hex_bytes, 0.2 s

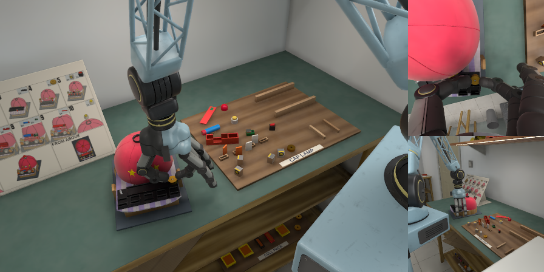R -115 588 544, 1 100 0, 99 -1 13, 14, tips 0 -21 159, 30 96 176, 0 16 161, -30 95 176. Camera 656, -4 64 77, 100 6 0

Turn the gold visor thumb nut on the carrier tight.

7F67FF7EF80E7FD4E4E5A800800800800800800800818801800800800
